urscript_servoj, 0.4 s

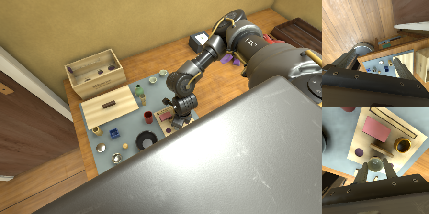R joints 71 35 -121 127 -63 -37 -39, 297 -243 52, 0 0 -100, 59 -81 0, 42. L joints 125 55 -128 128 -71 10 -144, 411 371 318, 0 0 -100, 84 -54 0, 110. Torso joints 862. Base. Head -30 62. Camera 106 -32 738, 41 -23 -88, -50 -87 0
servoj([1.2397, 0.6072, -2.1197, 2.2107, -1.0954, -0.6451, -0.6821]) # right
rq_move(157) # right
servoj([2.1878, 0.9522, -2.2400, 2.2338, -1.2456, 0.1824, -2.5195]) # left
rq_move(0) # left
set_torso([0.862])
set_base([0.000, 0.000, 0.0000])
set_head([-0.5218, 1.0825])

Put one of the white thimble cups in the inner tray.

servoj([1.2165, 0.6113, -2.1177, 2.1831, -1.0745, -0.6548, -0.7190]) # right
rq_move(179) # right
set_base([0.000, 0.000, -0.0001])
